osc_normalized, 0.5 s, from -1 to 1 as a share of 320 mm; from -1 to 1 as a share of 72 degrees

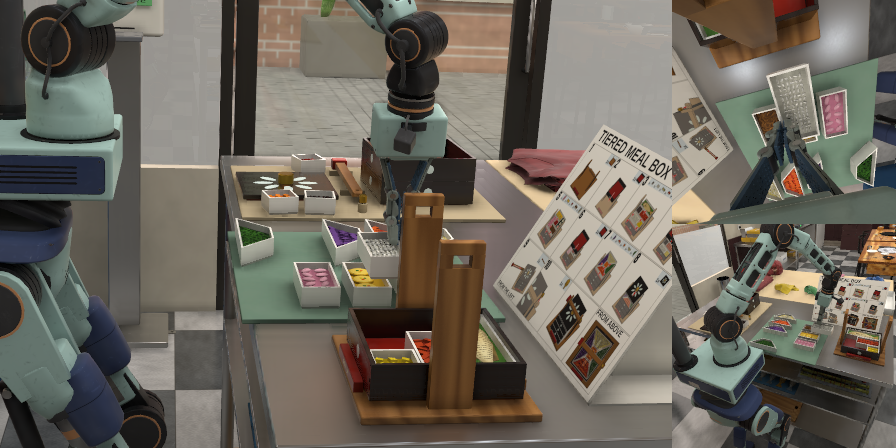R 509 -222 125, 1 16 -99, -100 -1 -1, 2. Base. Camera 201 -1730 578, 14 95 -28, 99 -13 5

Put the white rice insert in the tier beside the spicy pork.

[-0.204, -0.365, 0.018, 0.000, 0.000, 0.000, 1.00, 0.000, 0.000, 0.000]
